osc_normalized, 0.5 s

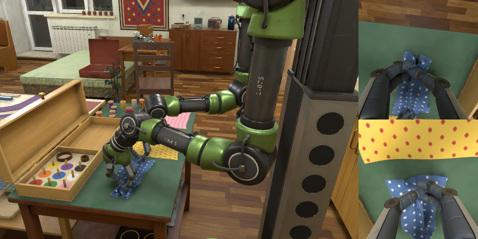R 447 -101 785, 1 1 -100, -100 1 -1, 0, tips 0 6 140, 12 5 143, -12 5 143. L 462 77 799, 0 0 -100, 100 -1 0, 0, tips 0 -10 139, 12 -19 145, -12 -19 145. Base. Camera 178 773 1371, 11 -90 -42, -99 -13 1

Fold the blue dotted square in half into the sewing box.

[0.003, 0.006, 0.258, 0.000, 0.000, 0.000, 1.00, 0.000, -0.018, 0.012, 0.000, 0.010, 0.012, 0.000, 0.011, 0.011, 0.003, 0.000, 0.178, 0.000, 0.000, 0.000, 1.00, 0.000, 0.000, 0.000, 0.000, 0.000, 0.000, 0.000, 0.000, 0.000, 0.000, 0.000, 0.000]
